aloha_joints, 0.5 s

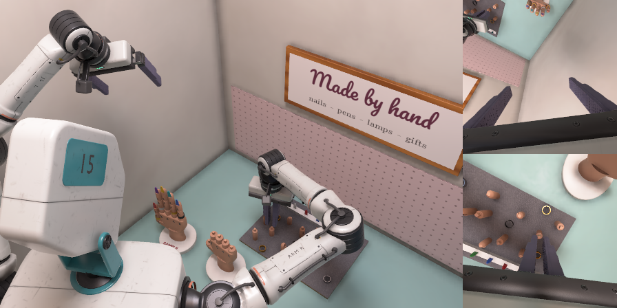R joints 104 57 -110 95 -84 81 -126, 481 -333 879, 0 0 -100, 30 95 0, 13. L joints 151 2 -101 47 -60 97 -127, 495 15 1380, 56 -10 -82, -5 99 -15, 128. Torso joints 321. Base. Camera -338 -342 1930, 73 11 -68, 9 -99 -6
[2.631, 0.040, -1.764, 0.826, -1.048, 1.690, -2.224, 1.00, 1.808, 1.001, -1.918, 1.664, -1.458, 1.413, -2.206, 0.10, 0.321, 0.000, 0.000, 0.000]

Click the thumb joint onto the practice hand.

[2.631, 0.039, -1.765, 0.824, -1.049, 1.691, -2.225, 1.00, 1.749, 1.009, -1.927, 1.677, -1.498, 1.356, -2.426, 0.00, 0.321, 0.000, 0.000, 0.000]
